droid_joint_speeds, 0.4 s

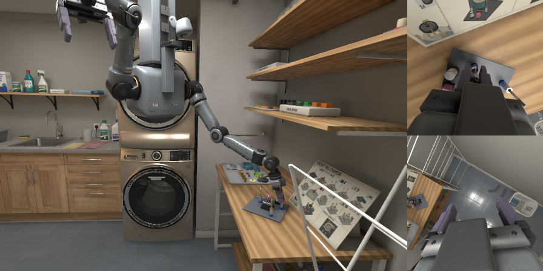R joints 152 -1 114 79 75 40 -165, 508 -500 1645, 43 0 -90, 0 -100 0, 94. L joints 32 8 6 44 1 -57 11, 645 379 958, 31 11 -94, 35 -94 0, 23. Torso joints 778. Base. Camera 1111 -682 1515, -71 68 -19, 69 72 3

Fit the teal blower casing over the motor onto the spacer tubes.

[0.00, 0.00, 0.00, 0.00, 0.00, 0.00, 0.00, 0.00, -0.31, -0.04, 0.18, 0.99, 0.12, -0.68, 0.12, 0.76, 0.000, 0.000, 0.000, 0.000]
